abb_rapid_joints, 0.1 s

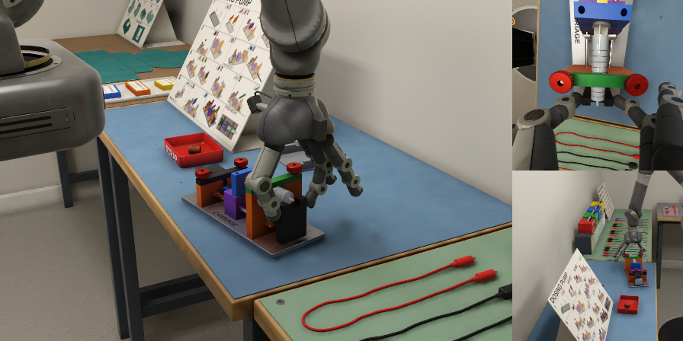R joints -13 39 -17 130 39 20 -56, 455 -13 79, 1 3 -100, 99 13 1, 51, tips 0 -39 176, 30 108 171, 0 36 178, -30 109 170. Torso joints 859. Camera -17 -755 494, 45 81 -38, 87 -49 -2
MoveAbsJ [-12.6,38.6,-16.8,129.6,38.7,20.2,-55.7], vmax, fine, tool0;
g_MoveTo 51.3;
Set_thumb [0.0,-38.6,175.8];
Set_index [30.3,107.6,170.5];
Set_middle [0.0,36.0,177.9];
Set_ring [-30.3,108.6,169.6];
Set_torso [858.9];

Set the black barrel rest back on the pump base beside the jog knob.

g_MoveTo 66.4;
Set_thumb [0.0,-48.6,175.8];
Set_index [30.3,115.6,164.5];
Set_middle [0.0,46.0,177.9];
Set_ring [-30.3,116.5,164.6];
